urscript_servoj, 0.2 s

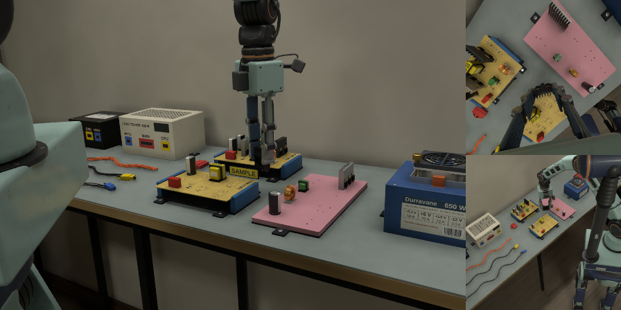R joints -48 49 7 86 -7 46 36, 371 451 95, 0 0 -100, 36 -93 0, 43. Torso joints 407. Base. Camera 266 -428 350, 5 96 -28, 100 -7 -5
servoj([-0.8461, 0.8473, 0.1148, 1.5017, -0.1194, 0.8026, 0.6362])
rq_move(176)
set_torso([0.407])
set_base([0.000, 0.000, 0.0000])

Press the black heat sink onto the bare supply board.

servoj([-0.9481, 0.8038, 0.0102, 1.5848, -0.0077, 0.7556, 1.0274])
rq_move(193)
